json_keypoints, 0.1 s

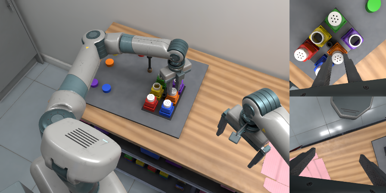R 510 -115 1098, 0 0 -100, 0 100 0, 128. L 591 281 905, 0 0 -100, 99 -11 0, 32. Base. Camera 68 -253 1958, 31 46 -83, 81 -59 -2
{"right": {"points": [509.8, -115.0, 1217.9, 509.5, -189.2, 1098.0, 509.6, -41.2, 1097.8]}, "left": {"points": [591.1, 281.1, 1024.9, 616.9, 278.5, 904.9, 565.1, 284.1, 905.0]}, "base": [0.0, 0.0, 0.000]}

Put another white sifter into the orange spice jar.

{"right": {"points": [509.9, -115.2, 1217.8, 509.6, -189.3, 1097.9, 509.8, -41.3, 1097.7]}, "left": {"points": [591.0, 281.3, 1025.0, 615.1, 278.8, 904.9, 566.6, 284.1, 905.0]}}
